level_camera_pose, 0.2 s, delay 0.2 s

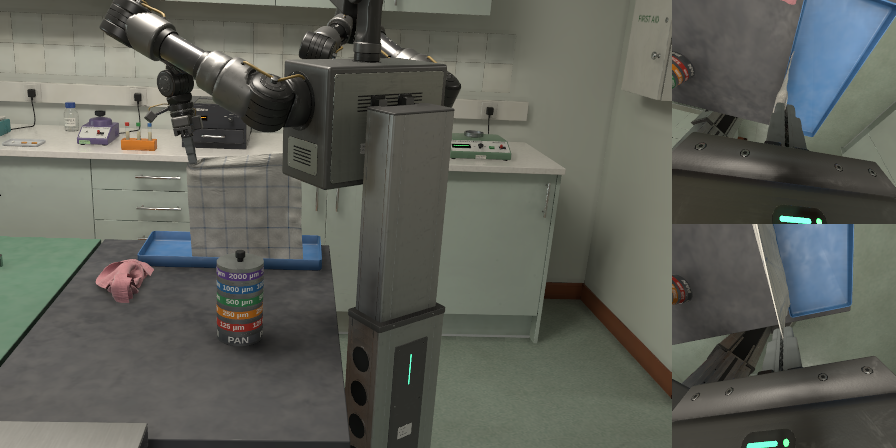R -78 410 1892, -7 100 -7, -4 7 100, 2. L -370 432 1878, 21 97 -7, -5 8 100, 2. Base. Camera 743, 1 30 95, 100 -5 0
R480602723493600493496507600002 L408608719521597493495508600002 B500500500

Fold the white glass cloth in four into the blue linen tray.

R480602723494600493496507600000 L407608719521597493495508600000
